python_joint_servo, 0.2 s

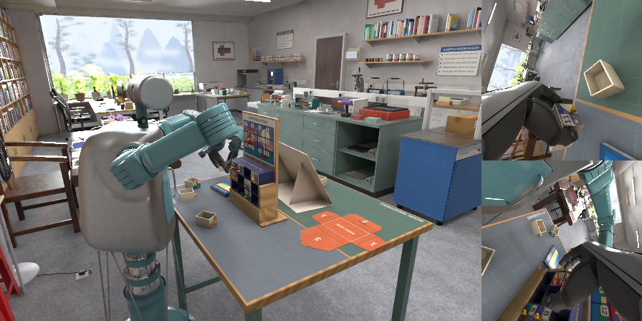R joints 129 23 -105 124 95 -32 -13, 359 59 228, 39 15 -91, -35 94 0, 68, tips 15 5 125, 21 88 125, 4 88 126. L joints 108 62 -114 98 67 -109 107, 428 478 98, -39 6 -92, -15 -99 0, 48, tips 15 -15 124, 21 -78 125, 4 -78 125. Torso joints 284. Base. Camera 278 -1113 628, 13 94 -30, 99 -14 -3
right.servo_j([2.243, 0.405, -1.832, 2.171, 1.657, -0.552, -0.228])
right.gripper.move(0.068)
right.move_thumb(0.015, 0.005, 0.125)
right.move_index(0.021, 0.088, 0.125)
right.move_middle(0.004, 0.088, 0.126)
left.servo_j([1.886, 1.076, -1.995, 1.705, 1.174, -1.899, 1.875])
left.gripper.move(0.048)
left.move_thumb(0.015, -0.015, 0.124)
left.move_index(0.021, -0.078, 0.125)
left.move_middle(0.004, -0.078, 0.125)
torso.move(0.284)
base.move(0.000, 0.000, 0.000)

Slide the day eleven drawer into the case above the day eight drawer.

right.servo_j([2.244, 0.405, -1.831, 2.171, 1.656, -0.553, -0.227])
right.move_thumb(0.015, 0.004, 0.125)
left.servo_j([1.922, 1.126, -1.994, 1.871, 1.063, -1.846, 1.742])
left.gripper.move(0.033)
left.move_thumb(0.016, -0.034, 0.121)
left.move_index(0.021, -0.065, 0.123)
left.move_middle(0.004, -0.070, 0.123)
